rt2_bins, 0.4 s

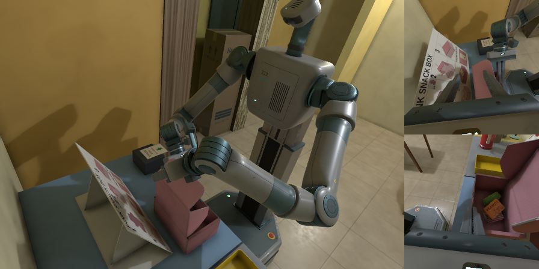R 525 20 884, 0 71 -71, 100 0 0, 2. L 675 48 1084, 0 -67 -74, -100 0 0, 70. Base. Camera 983 490 1595, -59 -60 -55, -76 63 13

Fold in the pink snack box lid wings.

0 128 127 129 128 128 128 226 126 129 126 128 128 128 116 128 128 128
